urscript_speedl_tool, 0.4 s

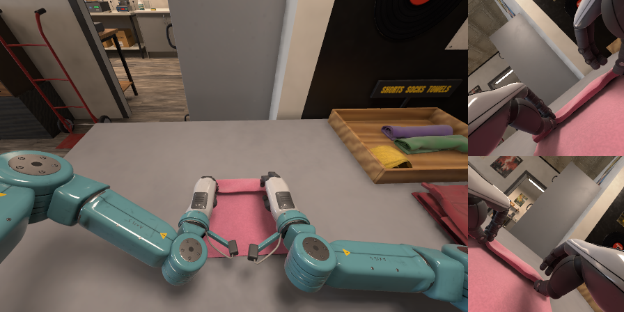R 87 418 305, -11 77 63, -2 -63 78, 21, tips 15 29 124, 21 65 125, 4 65 125. L -59 434 323, 9 74 67, 1 67 -74, 0, tips 16 -38 125, 22 -49 125, 6 -50 126. Base. Head 0 43. Camera 1284, 0 68 73, 100 0 0

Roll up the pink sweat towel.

speedl(in_tool([0.001, 0.000, -0.007, 0.06, 0.00, 0.01]), a=5) # right
rq_move(200) # right
set_thumb([0.000, 0.000, 0.000]) # right
set_index([0.000, 0.000, 0.000]) # right
set_middle([0.000, 0.000, 0.000]) # right
speedl(in_tool([0.000, 0.000, 0.000, 0.00, 0.00, 0.00]), a=5) # left
rq_move(254) # left
set_thumb([0.000, 0.000, 0.000]) # left
set_index([0.000, 0.000, 0.000]) # left
set_middle([0.000, 0.000, 0.000]) # left
set_base([0.000, 0.000, 0.000])
set_head([0.00, 0.00])
